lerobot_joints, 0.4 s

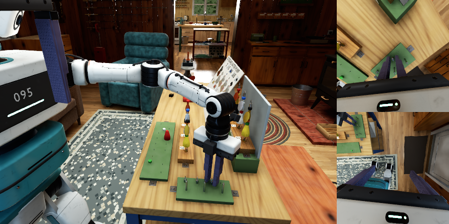R joints 154 32 -115 90 142 -105 53, 359 -169 1199, 0 0 -100, 0 -100 0, 128. L joints 88 25 -92 62 90 -86 103, 590 187 832, 0 0 -100, 91 -41 0, 18. Torso joints 300. Base. Camera 606 -350 1318, -26 86 -43, 96 29 0
{"right_j1.pos": 154.4, "right_j2.pos": 32.0, "right_j3.pos": -114.8, "right_j4.pos": 90.0, "right_j5.pos": 142.2, "right_j6.pos": -104.5, "right_j7.pos": 52.7, "right_grip.pos": 100, "left_j1.pos": 87.7, "left_j2.pos": 24.8, "left_j3.pos": -92.5, "left_j4.pos": 62.1, "left_j5.pos": 89.8, "left_j6.pos": -85.9, "left_j7.pos": 103.3, "left_grip.pos": 14, "t1.pos": 300.0, "forward.pos": 0.0, "left.pos": 0.0, "turn_left.pos": 0.0}

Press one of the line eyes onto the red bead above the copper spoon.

{"right_j1.pos": 154.4, "right_j2.pos": 32.0, "right_j3.pos": -114.8, "right_j4.pos": 90.0, "right_j5.pos": 142.2, "right_j6.pos": -104.5, "right_j7.pos": 52.7, "right_grip.pos": 100, "left_j1.pos": 87.7, "left_j2.pos": 25.1, "left_j3.pos": -92.4, "left_j4.pos": 62.4, "left_j5.pos": 89.8, "left_j6.pos": -85.8, "left_j7.pos": 103.4, "left_grip.pos": 0, "t1.pos": 300.0, "forward.pos": 0.0, "left.pos": 0.0, "turn_left.pos": 0.0}
